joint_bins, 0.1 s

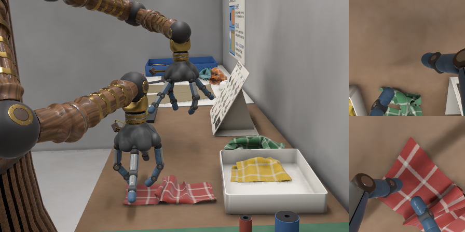R joints 68 48 -120 126 40 -95 68, 419 -148 44, 0 0 -100, 100 -1 0, 26, tips 0 -23 179, 146 0 157, 0 22 179, -146 0 158. L joints 61 76 -108 122 68 -82 15, 540 247 164, 1 0 -100, -65 76 -1, 70, tips 0 45 179, 146 0 158, 0 -45 179, -146 0 157. Torso joints 459. Base. Camera 589 -1220 522, -6 97 -26, 100 5 -4

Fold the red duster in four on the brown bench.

128 128 126 126 127 130 127 34 128 128 128 128 128 128 128 128 128 128 128 128 128 128 128 128 128 128 128 92 128 128 128 128 128 128 128 128 128 128 128 128 128 128 128 128
